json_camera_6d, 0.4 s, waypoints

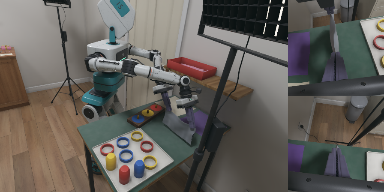R 275 169 930, 22 97 7, -82 22 -53, 2. L 164 86 1062, 29 95 -5, -81 22 -54, 2. Base. Camera 723, 8 -87 -48
{"right": {"position": [0.275, 0.169, 0.930], "rotation": [0.536, -0.060, -0.842, -0.815, 0.223, -0.535], "gripper": 0.002}, "left": {"position": [0.164, 0.086, 1.062], "rotation": [0.502, -0.203, -0.841, -0.814, 0.219, -0.539], "gripper": 0.002}, "base": [0.000, 0.000, 0.000]}

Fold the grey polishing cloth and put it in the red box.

{"right": {"position": [0.275, 0.169, 0.930], "rotation": [0.536, -0.060, -0.842, -0.815, 0.223, -0.535], "gripper": 0.002}, "left": {"position": [0.164, 0.086, 1.062], "rotation": [0.502, -0.203, -0.840, -0.813, 0.218, -0.539], "gripper": 0.002}, "base": [0.000, 0.000, 0.000]}
